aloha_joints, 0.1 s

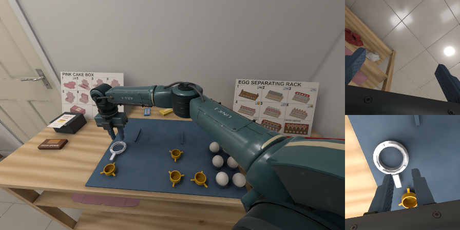R joints 89 6 -95 53 -87 86 81, 577 -39 105, -2 0 -100, -57 -82 1, 30. L joints 46 103 -39 114 101 -94 15, 314 475 208, 0 0 -100, 0 100 0, 110. Torso joints 387. Base. Head -31 35. Camera 105 -44 512, 70 -41 -58, -51 -86 0
[0.800, 1.795, -0.675, 1.983, 1.767, -1.634, 0.267, 1.00, 1.553, 0.112, -1.652, 0.926, -1.520, 1.502, 1.415, 0.27, 0.387, 0.000, 0.000, 0.000, -0.533, 0.619]

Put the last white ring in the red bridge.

[0.800, 1.795, -0.674, 1.984, 1.768, -1.634, 0.268, 1.00, 1.516, 0.016, -1.660, 0.762, -1.534, 1.470, 1.347, 0.27, 0.387, 0.000, 0.000, 0.000, -0.533, 0.619]
